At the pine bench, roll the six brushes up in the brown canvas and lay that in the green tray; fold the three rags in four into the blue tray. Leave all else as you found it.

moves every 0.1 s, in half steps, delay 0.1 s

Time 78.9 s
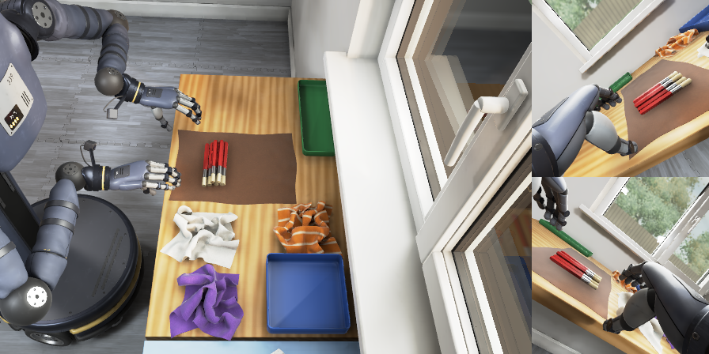C553 R445756432567574508573433509080t515499625i521594625m504595625r488595622l473592608e390738344 L451753483548587497413549505080t515500624i521405626m504405625r488405622l473406607e390734565

R496528504502500496500e494508505 L470550515499502472500i500501500r499501500
R498534502502500496500e494508505 L475544507497502472500
R498534502500500496500 L480540504498502478500
R498532502 L486536502498502486500
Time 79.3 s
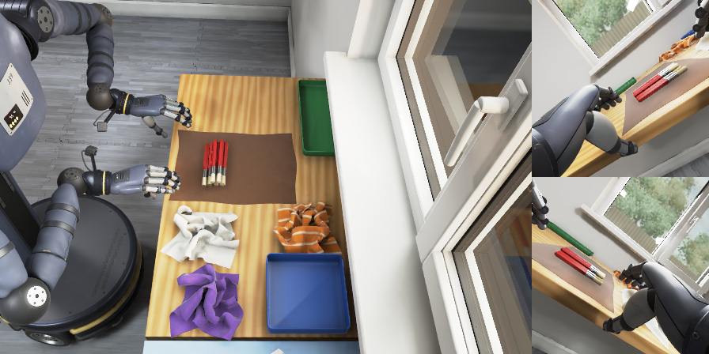C553 R445762432569572509571430509080t515499625i521594625m504595625r488595622l473592608e388740345 L445764486565576495425565506081t515501625i521405625m504405625r487405622l473407608e378734569

R500530502 L494532501499502492500
R500530500 L498530500
R500528500 L500526500e503506494
R500524500 L500518500
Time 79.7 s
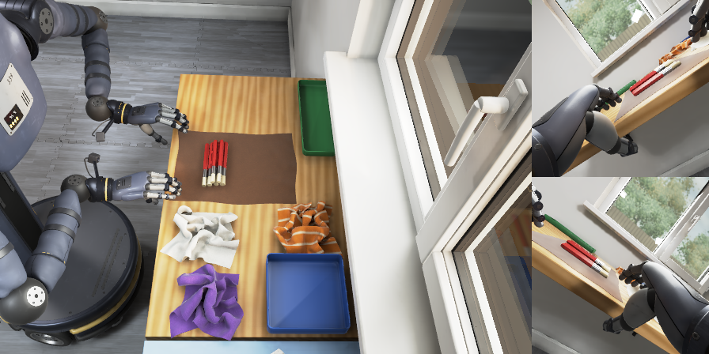C553 R445769433570571508571430509080t515499625i521594625m504595625r488595622l473592608e386742346 L444771487570571493430571506081t515501625i521405626m504405625r487405622l473407608e374736568

R500522500 L502510500
R500516500 L500504500
R500508500
hold
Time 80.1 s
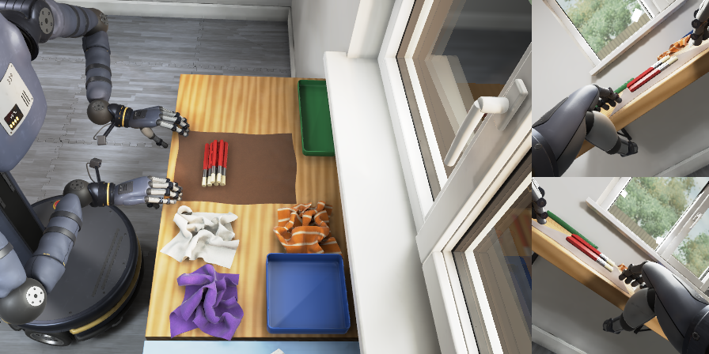C553 R445773433570571508571430509080t515499625i521594625m504595625r488595622l473592608e385744347 L444774486570571493429571506081t515501625i521405626m504405625r487405622l473407608e375737568

hold
hold
R500502500e506496499 L500502500
hold
R500504500 L500504500
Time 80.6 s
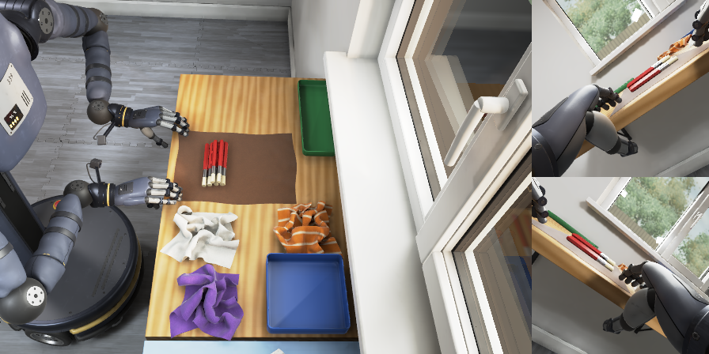C553 R445774433570571508571430509080t515499625i521594625m504595625r488595622l473592608e385743347 L444774487570571493429571506081t515501625i521405626m504405625r487405622l473407608e375736568

L500504500
R498506498 L498504500
R500506498 L498504500
R500504500 L500504500
